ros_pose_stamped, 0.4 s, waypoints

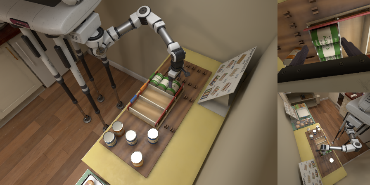R 770 33 155, 3 -2 -100, -21 -98 1, 96. Base. Camera 906 -682 1093, -28 48 -83, 91 42 -6
pose: {position: {x: 0.7700, y: 0.0332, z: 0.1545}, orientation: {x: 0.994, y: -0.105, z: 0.015, w: 0.006}}
gripper: {position: 0.0964}
base: {forward: 0.0000, left: 0.0000, turn_left: 0.000}

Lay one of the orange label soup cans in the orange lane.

pose: {position: {x: 0.7502, y: 0.1190, z: 0.1658}, orientation: {x: 0.957, y: -0.205, z: 0.192, w: 0.073}}
gripper: {position: 0.0858}
